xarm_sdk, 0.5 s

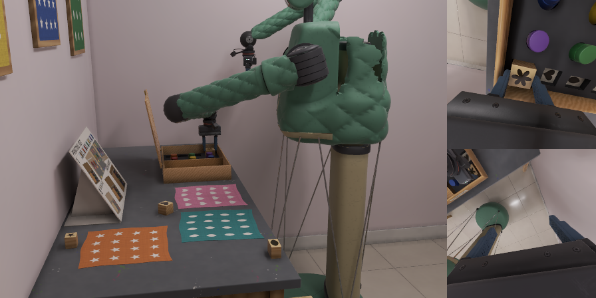R 321 -586 393, 0 0 -100, 0 -100 0, 110. L 512 -369 55, 0 1 -100, 97 24 0, 46. Base. Camera 223 1929 635, 9 -97 -24, -100 -9 -1
right.set_servo_cartesian([321.4, -586.4, 392.7, -179.9, 0.1, 0.0])
right.set_gripper_position(850)
left.set_servo_cartesian([511.7, -368.7, 54.9, 179.8, -0.3, 104.1])
left.set_gripper_position(355)
base.move(0.0, 0.0, 0.0)

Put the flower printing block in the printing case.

right.set_servo_cartesian([321.3, -586.2, 392.9, -179.9, 0.0, 0.0])
left.set_servo_cartesian([512.0, -370.0, 53.1, 179.8, -0.3, 104.1])
left.set_gripper_position(290)
